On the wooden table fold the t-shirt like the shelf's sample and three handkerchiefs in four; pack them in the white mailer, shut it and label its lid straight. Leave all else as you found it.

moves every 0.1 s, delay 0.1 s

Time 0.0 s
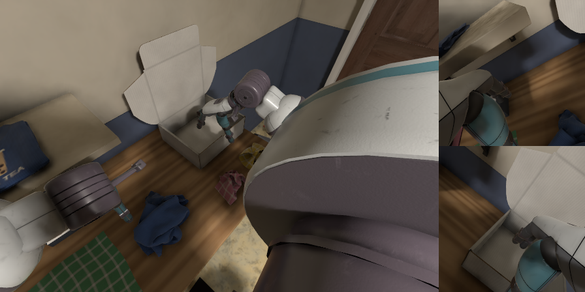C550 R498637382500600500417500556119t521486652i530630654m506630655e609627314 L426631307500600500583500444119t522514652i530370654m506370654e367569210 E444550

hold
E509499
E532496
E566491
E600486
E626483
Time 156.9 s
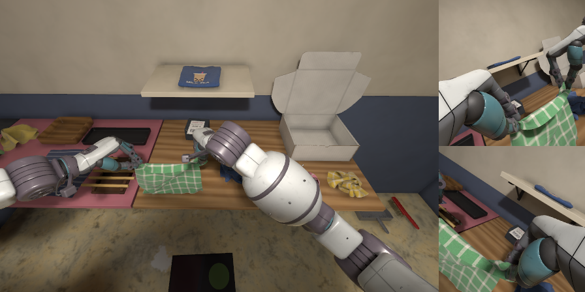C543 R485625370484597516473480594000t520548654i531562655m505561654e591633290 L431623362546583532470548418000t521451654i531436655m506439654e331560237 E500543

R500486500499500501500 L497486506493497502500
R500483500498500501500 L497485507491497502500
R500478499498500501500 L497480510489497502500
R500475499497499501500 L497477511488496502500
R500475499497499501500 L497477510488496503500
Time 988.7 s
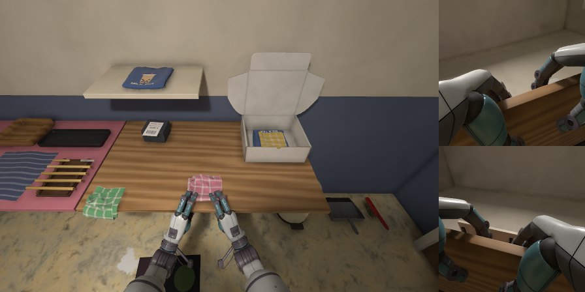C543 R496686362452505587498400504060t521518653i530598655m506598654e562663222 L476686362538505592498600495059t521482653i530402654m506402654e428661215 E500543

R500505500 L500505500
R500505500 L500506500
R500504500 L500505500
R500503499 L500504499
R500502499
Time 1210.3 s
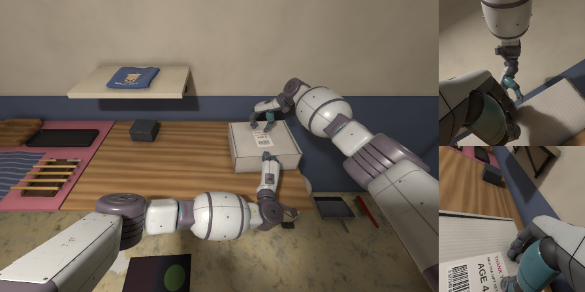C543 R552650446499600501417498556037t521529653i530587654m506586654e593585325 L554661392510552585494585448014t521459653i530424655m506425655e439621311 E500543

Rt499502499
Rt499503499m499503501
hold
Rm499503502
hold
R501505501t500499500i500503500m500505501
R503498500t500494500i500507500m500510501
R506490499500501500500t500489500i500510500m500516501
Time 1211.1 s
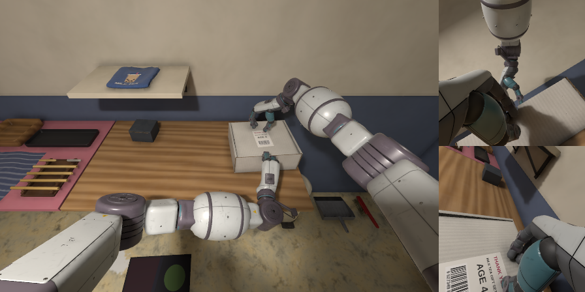C543 R552650446499600501417498556039t521529653i530588654m506589655e594585324 L554661392510552585494585448014t521459653i530424655m506425655e439621310 E500543

R512480495501502502500t500487500i500511500m500517500
R518473490503504504500t501487500i500511500m500510499
R526475484504505505500t501488500i500511500m500507499
R530479481505506506500t501490500i500510500m500505499
R532482480505506506500i500506500m500503500
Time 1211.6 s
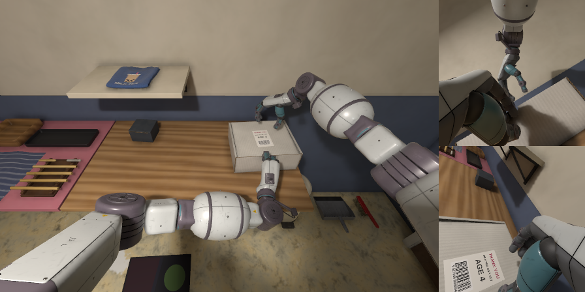C543 R562638441493599508422490562075t522511653i530605655m505607654e612588314 L554660392510552585494585448014t521459653i530424655m506425655e439620310 E500543

R531482480505506506500e545505466
R530484478505506506500e543503465
R530487475505506506500
R530490472505505506500
R530492471505505506500
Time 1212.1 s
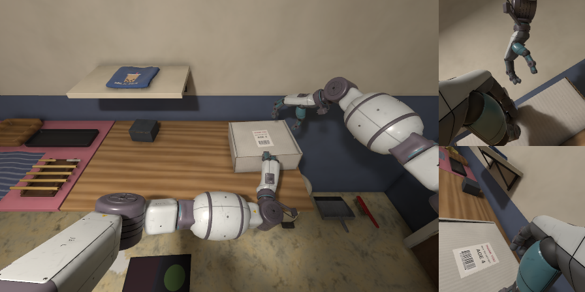C543 R578629429485597519431476568079t522508653i530608655m505608654e634590295 L554660392510552585494585448014t521459653i530424655m506425655e439620310 E500543

R530494471505505506500
R530494471505506506500
R529493471505506506500
R529493471504505506500
R529494471504505506500e526491459
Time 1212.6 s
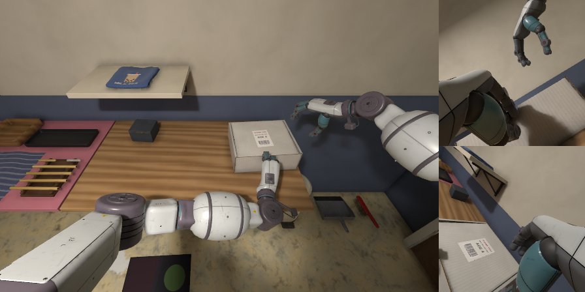C543 R593625414478593530441463572080t522508653i530608655m505608654e651590273 L554661392510552585494585448014t521459653i530424655m506425655e439620310 E500543

R529494472505505505500
R524495477504504504500
R516498483502503504500
R508499492501502502500
hold
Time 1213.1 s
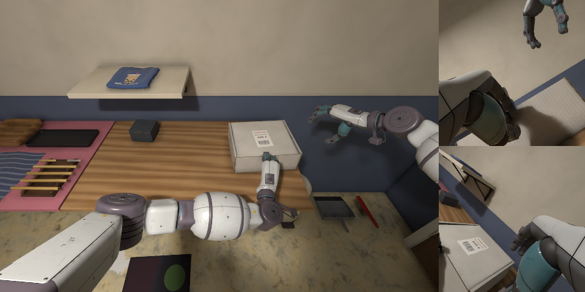C543 R603622405474589537449455573080t522508653i530608655m505608654e659586258 L554661392510552585494585448014t521459653i530424655m506425655e439621310 E500543

hold
hold
hold
hold
R501501499
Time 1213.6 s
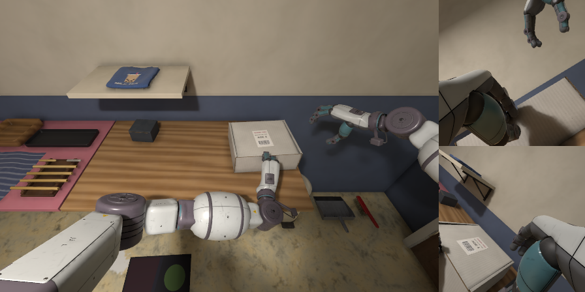C543 R603622405474589537449455573080t522508653i530608655m505608654e660586258 L554661392510552585494585448014t521459653i530424655m506425655e439621310 E500543

hold
hold
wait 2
L500502500
L500503501
L500503502
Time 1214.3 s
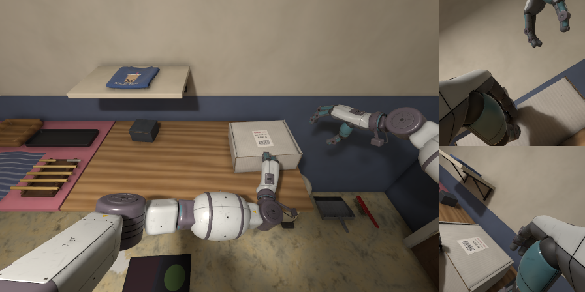C543 R603623404474589537449455573080t522508653i530608655m505608654e660586257 L554662392510552585494585448014t521459653i530424655m506425655e439621310 E500543

L499502504
L499502505
L499501506
L499501506
L499501506
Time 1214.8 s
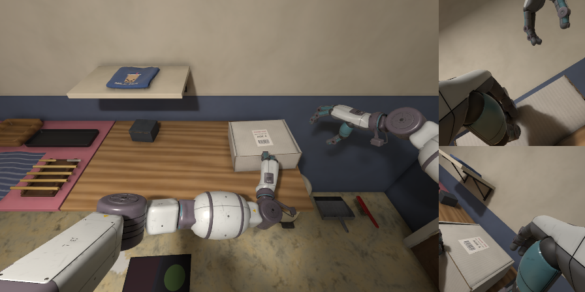C543 R603623404474589537449455573080t522508653i530608655m505608654e660586257 L554662395510552585494585448014t521459653i530424655m506426654e439621310 E500543

L499501506m500498500
L500500506
L500500506m500498501
L499500506
L499500506
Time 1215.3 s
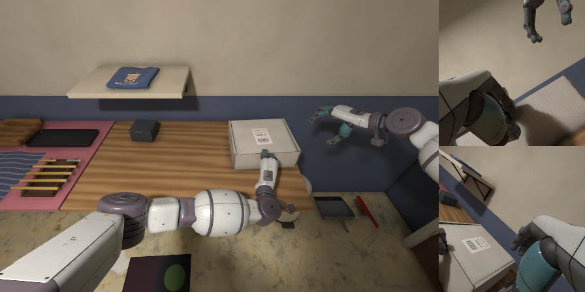C543 R603623404474589537449455573080t522508653i530608655m505608654e660586257 L554662397510552585494585448014t521459653i530424655m506426654e440620310 E500543

L499500506m499497501
L500500506
L499500506
L499500506e501496504
L499500506m500498501
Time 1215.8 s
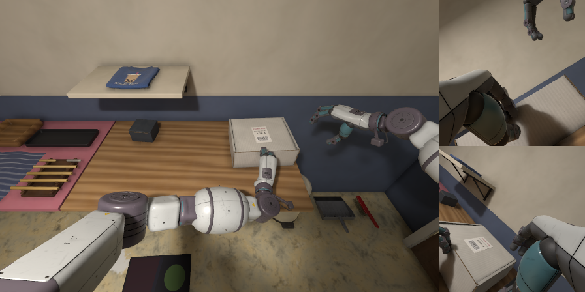C543 R603623404474589537449455573080t522508653i530608655m505608654e660586257 L553662400510552585494585448014t521459653i530424655m505424654e440619311 E500543

L500500506
L500500506
L500500506
L499500506m501498501
L500500506
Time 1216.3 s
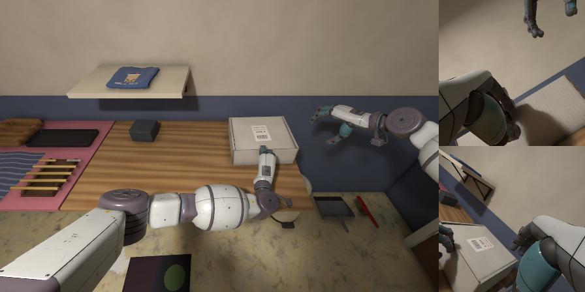C543 R603623404474589537449455573080t522508653i530608655m505608654e660586257 L553662403510552585494585448014t521459653i530424655m505424654e441618312 E500543

L500500506
L500500506
L499500506m500499501
L499500506
L500500505
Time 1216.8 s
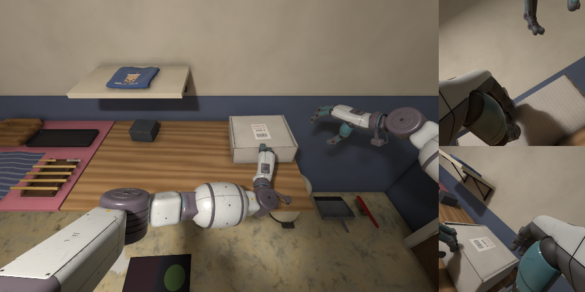C543 R603623404474589537449455573080t522508653i530608655m505608654e660586257 L553662406510552585494585448014t521459653i530424655m506425655e442618312 E500543

L500501504
L500501503
Lm499499500
hold
L500500500
hold
